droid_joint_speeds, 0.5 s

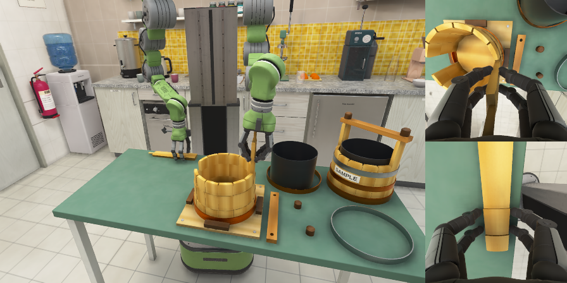R joints -35 -55 22 109 27 -91 -108, 156 -146 817, 0 0 -100, -98 18 0, 49, tips 18 -33 146, 18 33 146, -18 32 146, -18 -32 146. L joints -1 -6 57 59 128 145 26, 511 164 1009, -1 -9 -100, 17 98 -10, 7, tips 18 10 145, 18 -13 148, -18 -13 147, -18 9 145. Torso joints 845. Base. Camera 1169 96 1370, -90 -8 -43, -7 100 -4

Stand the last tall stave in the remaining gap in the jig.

[0.00, 0.00, 0.00, 0.00, 0.00, 0.00, 0.00, 0.61, 0.000, 0.000, 0.000, 0.000, 0.000, 0.000, 0.000, 0.000, 0.000, 0.000, 0.000, 0.000, -0.01, 0.01, -0.03, 0.01, 0.01, -0.03, 0.04, 1.00, 0.002, -0.003, -0.001, 0.000, 0.007, -0.005, 0.000, 0.008, -0.005, 0.000, -0.006, -0.003, 0.000, 0.000, 0.000, 0.000]
